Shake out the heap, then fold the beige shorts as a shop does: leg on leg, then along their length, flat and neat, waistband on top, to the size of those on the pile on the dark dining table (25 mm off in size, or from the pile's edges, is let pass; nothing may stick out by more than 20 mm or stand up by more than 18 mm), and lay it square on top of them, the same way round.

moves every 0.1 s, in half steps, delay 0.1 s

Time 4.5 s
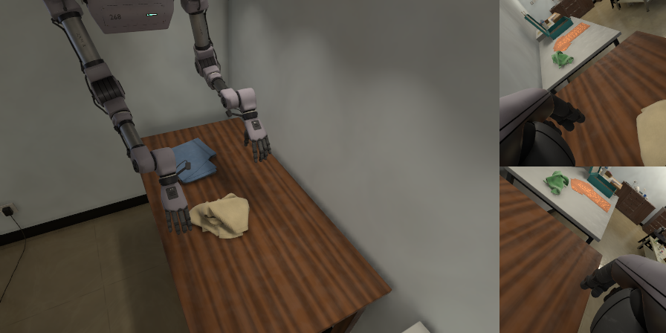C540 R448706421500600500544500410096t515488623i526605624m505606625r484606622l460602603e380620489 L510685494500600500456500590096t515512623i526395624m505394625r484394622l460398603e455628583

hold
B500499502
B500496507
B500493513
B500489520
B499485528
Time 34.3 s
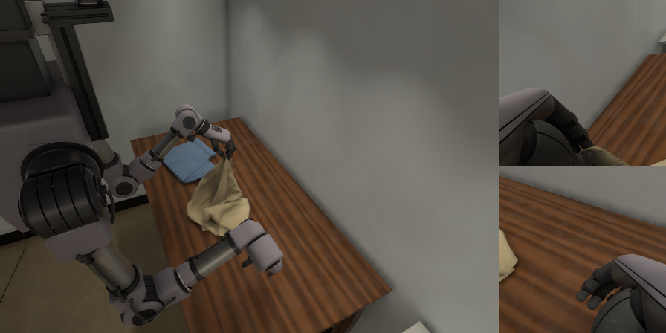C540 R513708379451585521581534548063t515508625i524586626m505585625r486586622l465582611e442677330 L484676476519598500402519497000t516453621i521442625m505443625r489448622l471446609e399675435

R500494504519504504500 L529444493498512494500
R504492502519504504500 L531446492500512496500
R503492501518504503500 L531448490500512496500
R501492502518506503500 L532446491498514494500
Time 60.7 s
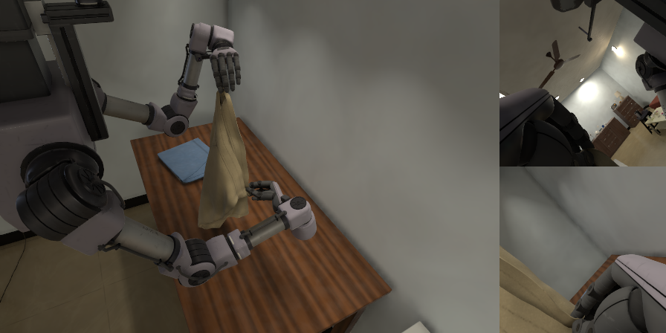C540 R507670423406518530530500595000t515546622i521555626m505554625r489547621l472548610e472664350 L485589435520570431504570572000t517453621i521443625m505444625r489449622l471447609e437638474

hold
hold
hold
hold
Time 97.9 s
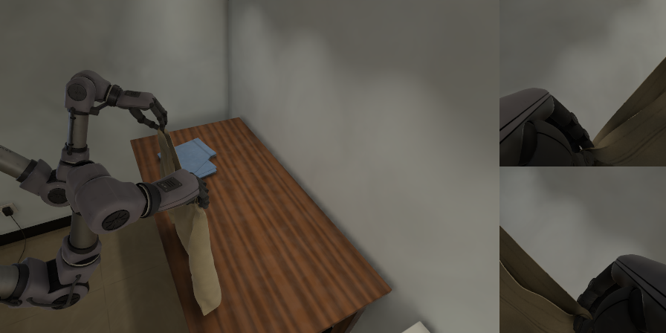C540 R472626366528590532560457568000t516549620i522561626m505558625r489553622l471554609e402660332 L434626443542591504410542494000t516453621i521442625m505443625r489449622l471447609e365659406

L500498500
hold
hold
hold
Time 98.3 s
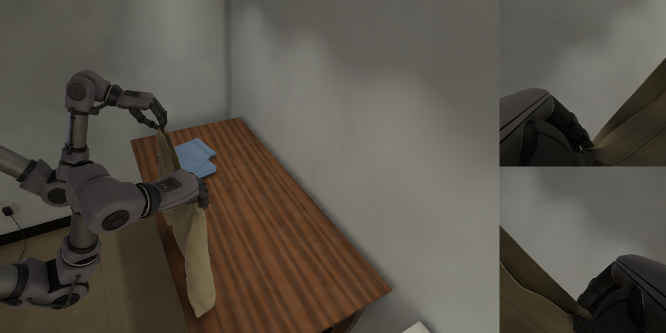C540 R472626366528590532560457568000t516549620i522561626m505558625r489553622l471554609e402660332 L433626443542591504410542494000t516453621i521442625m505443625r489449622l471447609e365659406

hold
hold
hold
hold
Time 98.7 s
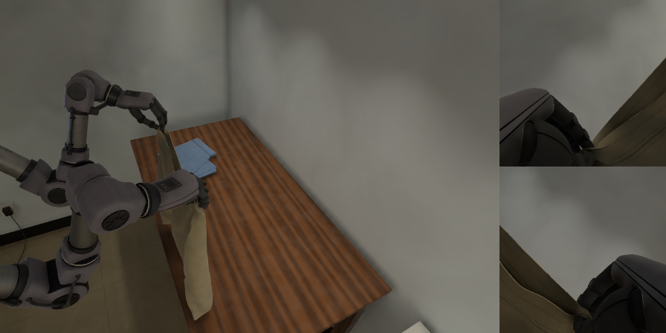C540 R472626366528590532560457568000t516549620i522561626m505558625r489553622l471554609e402660332 L433626443542591504410542494000t516453621i521442625m505443625r489449622l471447609e365659406

hold
hold
hold
hold
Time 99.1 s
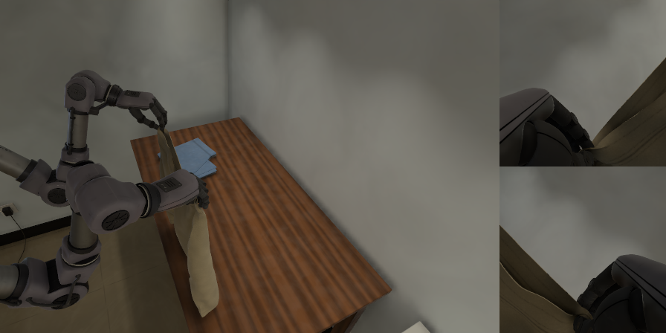C540 R472626366528590532560457568000t516549620i522561626m505558625r489553622l471554609e402660332 L433626443542591504410542494000t516453621i521442625m505443625r489449622l471447609e365659406

hold
hold
hold
hold
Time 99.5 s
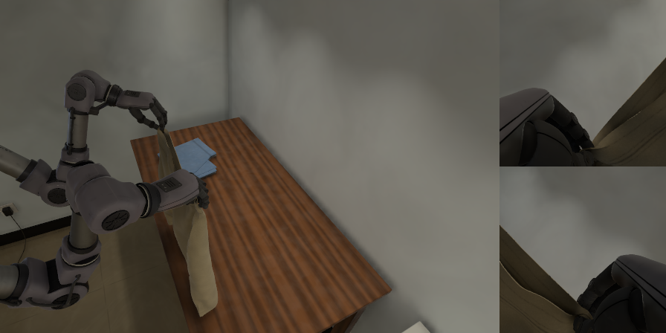C540 R472626366528590532560457568000t516549620i522561626m505558625r489553622l471554609e402660332 L433626443542591504410542494000t516453621i521442625m505443625r489449622l471447609e365659406

hold
hold
hold
hold
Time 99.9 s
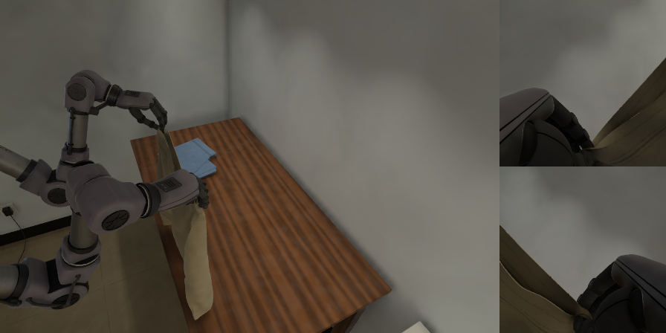C540 R472626366528590532560457568000t516549620i522561626m505558625r489553622l471554609e402660332 L433626443542591504410542494000t516453621i521442625m505443625r489449622l471447609e365659406

hold
hold
hold
hold
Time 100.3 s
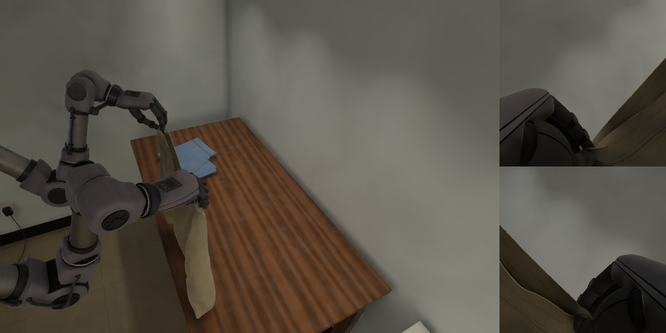C540 R472626366528590532560457568000t516549620i522561626m505558625r489553622l471554609e402660332 L433626443542591504410542494000t516453621i521442625m505443625r489449622l471447609e365659406

hold
hold
hold
hold
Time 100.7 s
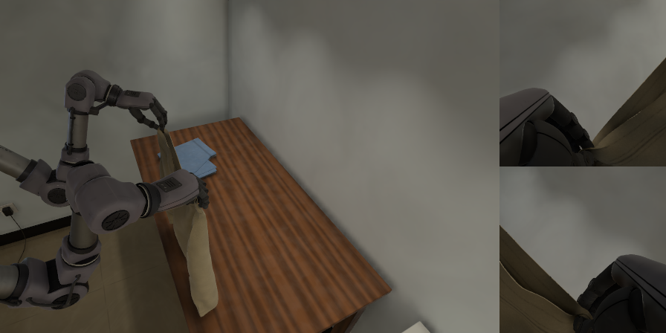C540 R472626366528590532560457568000t516549620i522561626m505558625r489553622l471554609e402660332 L433626443542591504410542494000t516453621i521442625m505443625r489449622l471447609e365659406

hold
hold
hold
hold
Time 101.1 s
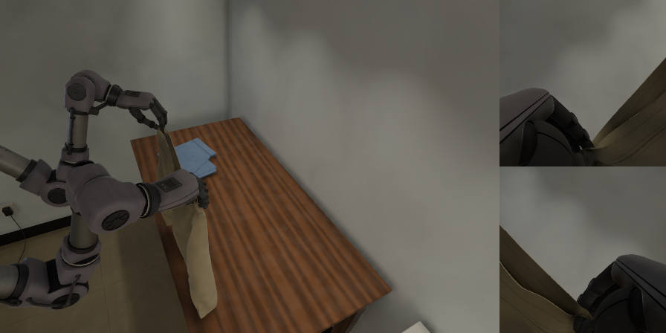C540 R472626366528590532560457568000t516549620i522561626m505558625r489553622l471554609e402660332 L433626443542591504410542494000t516453621i521442625m505443625r489449622l471447609e365659406

hold
hold
hold
hold
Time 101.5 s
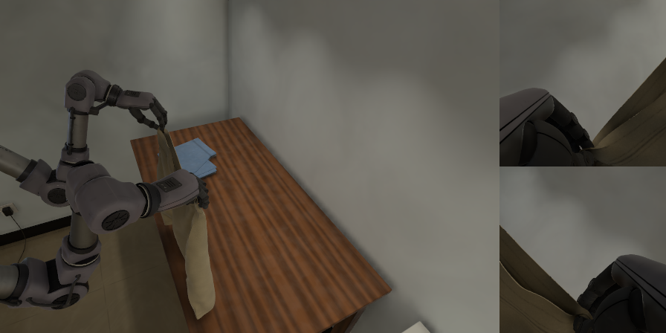C540 R472626366528590532560457568000t516549620i522561626m505558625r489553622l471554609e402660332 L433626443542591504410542494000t516453621i521442625m505443625r489449622l471447609e365659406

hold
hold
R500500500 L500502500
R500506500 L500508500
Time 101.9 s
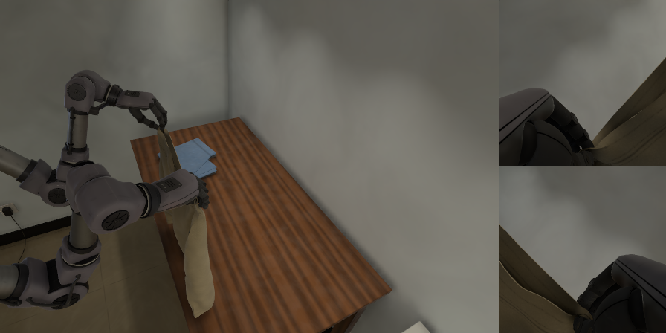C540 R472626366528590532560457568000t516549620i522561626m505558625r489553622l471554609e402660332 L433626443542591504410542494000t516453621i521442625m505443625r489449622l471447609e365659406

R502516499 L501516502
R503526501 L501524502
R504532502 L502532503
R507538503 L506538506
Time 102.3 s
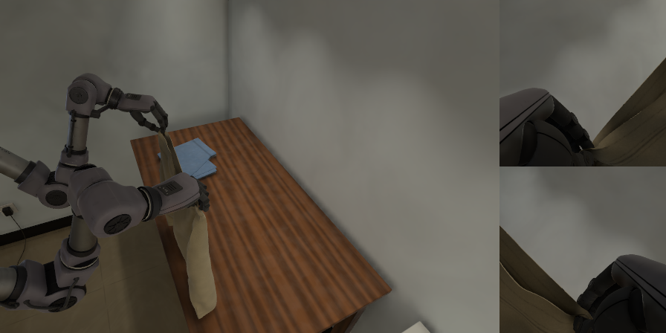C540 R472629366528590532560457568000t516549620i522561626m505558625r489553622l471554609e400661331 L434629443542591504410542494000t516453621i521442625m505443625r489449622l471447609e363660405

R513542506 L514542507
R526540512 L526540514
R537536517 L536536520
R542534521500500500500 L540534522
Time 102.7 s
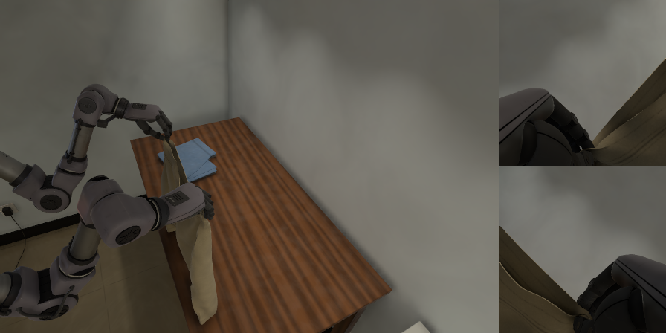C540 R476639368528591532560458568000t516549620i522561626m505558625r489553622l471554609e396665328 L438639445542591503410542494000t516453621i521442625m505443625r489449622l471447609e358664406

R539532520 L539534520
R541532519 L539534520
R541532519 L539532520
R540530517 L539530520
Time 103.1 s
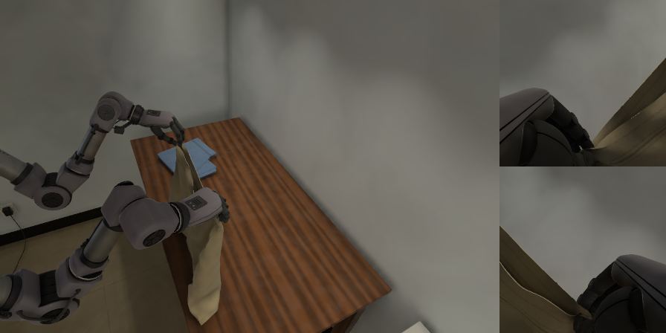C540 R485646373528591532560458568000t516549620i522561626m505558625r489553622l471554609e399664326 L446646450542591503409542494000t516453621i521442625m505443625r489449622l471447609e358663408

R539532520 L540532522
R539532520 L539532520
R539532520 L539534520
R538534519 L536534520
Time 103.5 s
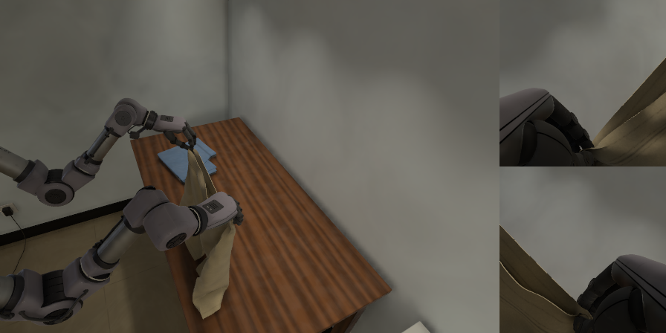C540 R492653377528591532560458568000t516549620i522561626m505558625r489553622l471554609e401663326 L454652453542591503409542494000t516453621i521442625m505443625r489449622l471447609e359662410

R537536517 L535534518
R537534517 L535534518
R537536517 L536536520
R535536518 L536536520
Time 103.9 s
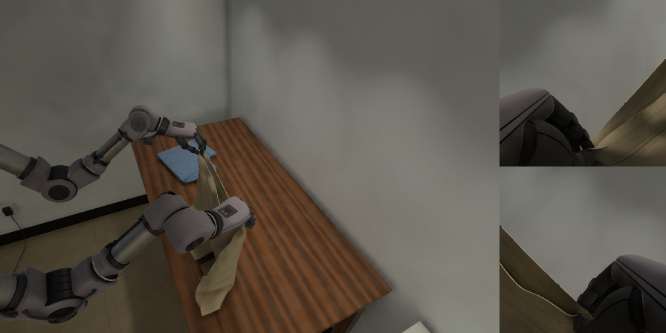C540 R500660380528591532560458568000t516549620i522561626m505558625r489553622l471554609e404661326 L461660457542591503410542493000t516453621i521442625m505443625r489449622l471447609e361661413

R535536518 L535536518
R535534518 L535536518
R535536518 L535536518
R535536518 L533536519
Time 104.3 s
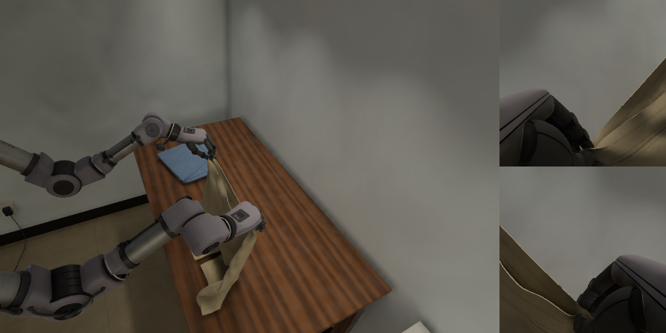C540 R508670385528591532560458568000t516549620i522561626m505558625r489553622l471554609e409657327 L470670461542591503410542493000t516453621i521442625m505443625r489449622l471447609e364657417

R535538518 L533538519
R535538518 L533538519
R535538518 L535536518
R534538516 L534538516500500500500
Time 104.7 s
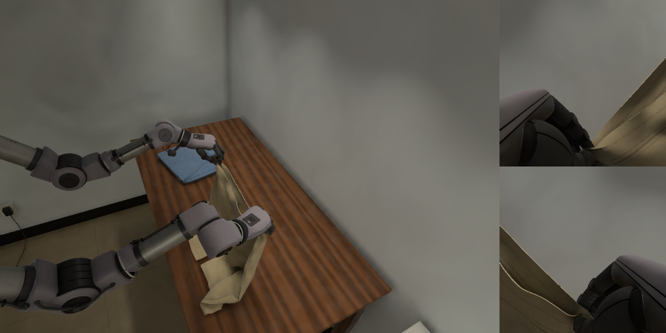C540 R516678388528591532560458568000t516549620i522561626m505558625r489553622l471554609e414652329 L477678465542591503410542493000t516453621i521442625m505443625r489449622l471447609e369652420

R533534515 L531536516
R529530512 L527532513
R524526511 L522526512
R517518508 L517518508
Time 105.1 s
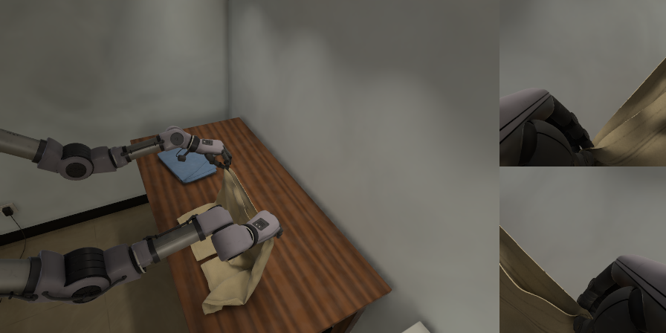C540 R521685391528591532560458568000t515549620i522561626m505558625r489553622l471554609e419647331 L483685468542591503410542493000t516453621i521442625m505443625r489449622l471447609e373646423

R512512507 L512512507
L508506505
hold
R500500500
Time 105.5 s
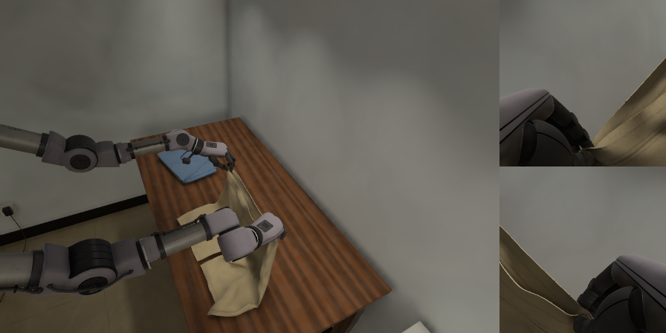C540 R524688393528591532560458568000t515549620i522561626m505558625r489553622l471554609e423642332 L486688469542591503410542493000t516453621i521442625m505443625r489449622l471447609e377640426

hold
L500500500
hold
hold
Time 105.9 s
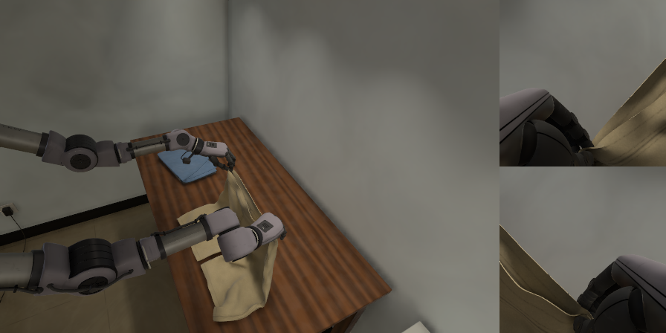C540 R524688393528591532560458568000t515549620i522561626m505558625r489553622l471554609e423642332 L486688469542591503410542493000t516453621i521442625m505443625r489449622l471447609e377641426

hold
hold
hold
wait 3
R499500498 L498500501 B501500500
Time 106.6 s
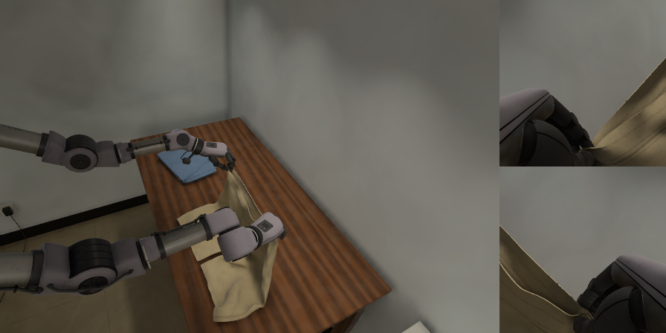C540 R524688393528591532560458568000t515549620i522561626m505558625r489553622l471554609e423642332 L486688469542591503410542493000t516453621i521442625m505443625r489449622l471447609e377641426

L497500499
R498500497 L497500499 B502500500
R495500496 L496498498 B503500500
R495500496 L494498499 B504500500
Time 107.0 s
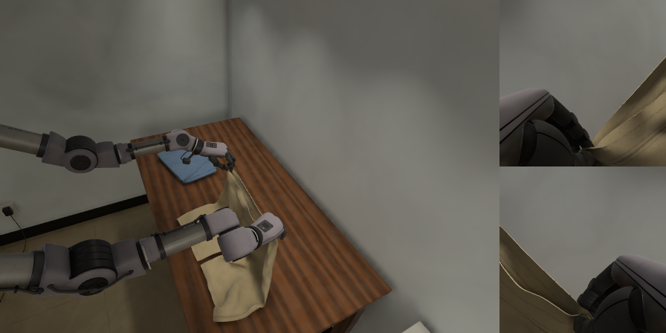C540 R524688392528591532560458568000t515549620i522561626m505558625r489553622l471554609e423642332 L486688469542591503410542493000t516453621i521442625m505443625r489449622l471447609e376641425

R493498497 L493500497 B504500500
R492498495 L492500495 B504500500
R490500495 L490500495 B505500500
R490500495 L490500495 B506500500
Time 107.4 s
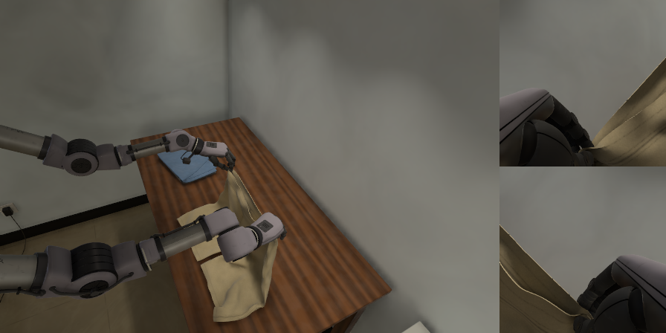C540 R524688392528591532560458568000t515549620i522561626m505558625r489553622l471554609e422645332 L486688469542591503410542493000t516453621i521442625m505443625r489449622l471447609e376644425

R490498495 L490500495 B507500500
R488500493 L487498494 B508500499
R487500491 L486500493 B508500499
R485500491 L486500493 B509500500
